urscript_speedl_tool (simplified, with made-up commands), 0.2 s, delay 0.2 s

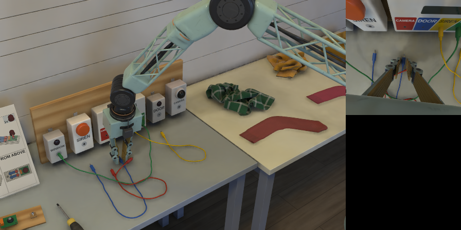R -191 1100 1338, -10 98 19, 88 0 47, 23. Camera 1127, 1 56 83, 100 -1 0

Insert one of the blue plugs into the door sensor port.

speedl(in_tool([-0.002, 0.002, 0.000, 0.00, 0.00, 0.00]), a=5)
rq_move(222)
